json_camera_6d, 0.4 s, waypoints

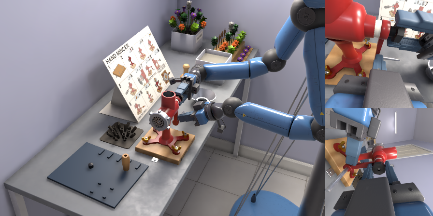R 63 -41 1406, -43 50 -75, 4 -82 -57, 37. L 78 39 1422, -77 18 61, 47 -49 74, 0. Base. Camera 901, 1 -83 -55
{"right": {"position": [0.063, -0.041, 1.406], "rotation": [0.904, 0.271, -0.331, 0.039, -0.823, -0.566], "gripper": 0.037}, "left": {"position": [0.078, 0.039, 1.422], "rotation": [-0.430, -0.854, -0.292, 0.465, -0.487, 0.739], "gripper": 0.000}, "base": [0.000, 0.000, 0.000]}

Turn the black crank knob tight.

{"right": {"position": [0.064, -0.040, 1.407], "rotation": [0.905, 0.270, -0.330, 0.039, -0.824, -0.566], "gripper": 0.052}, "left": {"position": [0.078, 0.039, 1.422], "rotation": [-0.430, -0.854, -0.292, 0.465, -0.487, 0.739], "gripper": 0.000}, "base": [0.000, 0.000, 0.000]}
